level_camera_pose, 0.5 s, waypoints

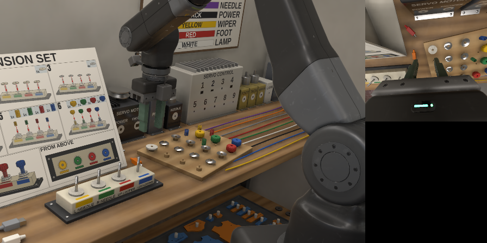R -35 398 1036, 0 100 0, 68 0 73, 41. Base. Camera 492, 4 34 94, 99 -11 0
R491599509500600500568500573041 B500500500

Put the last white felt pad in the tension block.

R493610515500600500568500573041
